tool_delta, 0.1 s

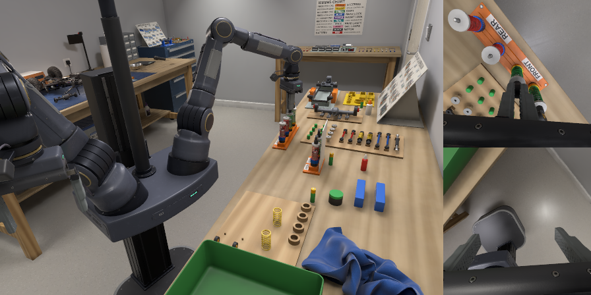R -345 334 428, 1 100 0, -92 1 -40, 110. L 273 450 1242, 0 100 0, -33 0 95, 7. Base. Camera 589, -3 45 89, 100 7 0

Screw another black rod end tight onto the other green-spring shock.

R500500500500500500500 L499500501500500500520 B500500500
